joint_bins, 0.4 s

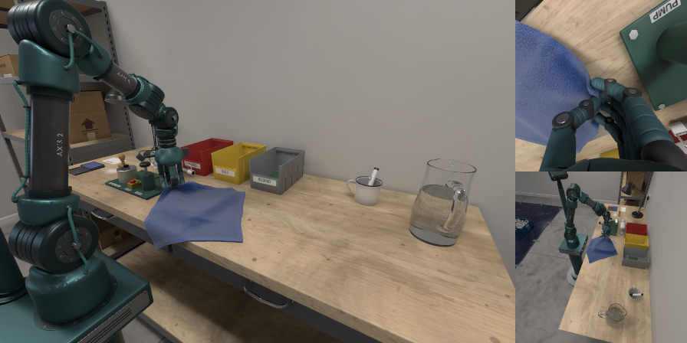R joints -10 10 124 0 47 -49, 414 73 61, -1 0 -100, 51 86 -1, 0, tips 0 -10 144, 35 -6 144, 12 6 147, -12 6 148, -35 -5 144. Camera -130 -651 423, 79 50 -35, 53 -85 -2

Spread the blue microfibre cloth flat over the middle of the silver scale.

131 156 85 129 143 174 0 128 128 128 128 128 128 128 128 128 128 128 128 128 128 128
